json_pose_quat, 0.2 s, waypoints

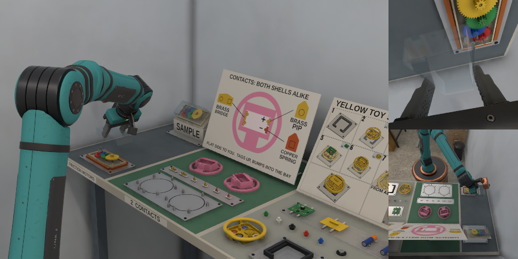R 590 646 889, -5 64 -76, -100 -9 -1, 57. Camera -145 -917 1513, 53 78 -34, 83 -56 1
{"arm": {"position": [0.590, 0.646, 0.889], "rotation": [0.235, -0.694, 0.632, 0.252], "gripper": 0.057}}

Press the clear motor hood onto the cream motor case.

{"arm": {"position": [0.553, 0.618, 0.880], "rotation": [0.226, -0.701, 0.626, 0.254], "gripper": 0.053}}
